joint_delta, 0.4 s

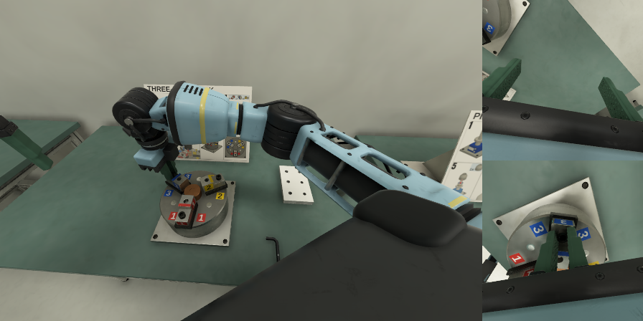R joints 112 3 -81 69 -99 96 13, 559 20 133, 1 0 -100, 78 -62 1, 15. L joints 137 44 -87 93 106 -106 51, 514 252 303, -1 0 -100, 0 100 0, 110. Torso joints 401. Base. Head -26 46. Camera 188 -35 507, 63 -30 -72, -44 -90 0

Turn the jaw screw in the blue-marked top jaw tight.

R499500502499503500500515 L500500500500500500500500 B500500500 E501500
